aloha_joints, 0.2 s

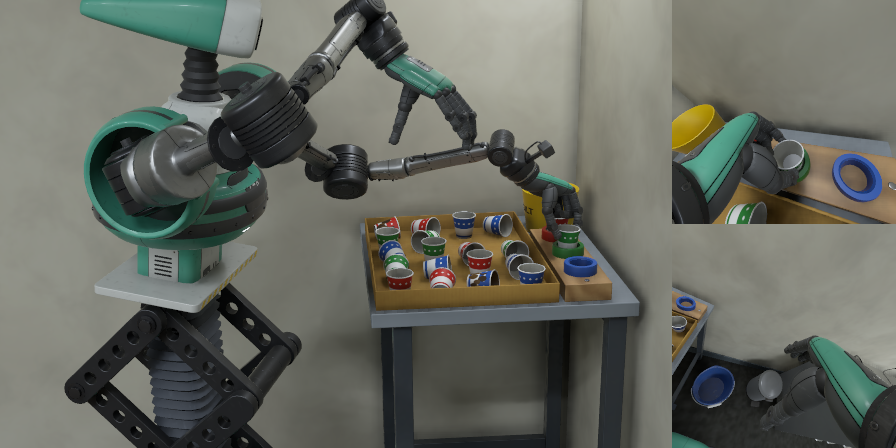R joints 121 28 -77 110 -99 100 -100, 431 -6 387, 0 0 -100, 100 0 0, 96, tips 15 -12 123, 21 106 124, 4 106 125, -13 107 122, -28 104 102. L joints 34 47 -11 83 29 -66 62, 617 468 86, 29 -23 -93, -63 -78 0, 25, tips 15 -18 124, 15 -72 125, 6 -44 66, -10 -42 59, -22 -40 54. Torso joints 252. Base. Camera 719 -1469 748, -28 91 -32, 96 28 -4
[0.585, 0.822, -0.193, 1.446, 0.510, -1.158, 1.089, 0.26, 0.015, -0.018, 0.124, 0.015, -0.072, 0.125, 0.006, -0.044, 0.066, -0.010, -0.042, 0.059, -0.022, -0.040, 0.054, 2.105, 0.494, -1.342, 1.915, -1.719, 1.747, -1.754, 1.00, 0.015, -0.012, 0.123, 0.021, 0.106, 0.124, 0.004, 0.106, 0.125, -0.013, 0.107, 0.122, -0.028, 0.104, 0.102, 0.252, 0.000, 0.000, 0.000]

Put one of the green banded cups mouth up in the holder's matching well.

[0.581, 0.820, -0.194, 1.441, 0.507, -1.149, 1.090, 0.29, 0.015, -0.017, 0.124, 0.015, -0.075, 0.125, 0.006, -0.044, 0.066, -0.010, -0.041, 0.060, -0.022, -0.040, 0.054, 2.105, 0.494, -1.342, 1.915, -1.719, 1.747, -1.754, 1.00, 0.015, -0.012, 0.123, 0.021, 0.106, 0.124, 0.004, 0.106, 0.125, -0.013, 0.107, 0.122, -0.028, 0.104, 0.102, 0.252, 0.000, 0.000, 0.000]
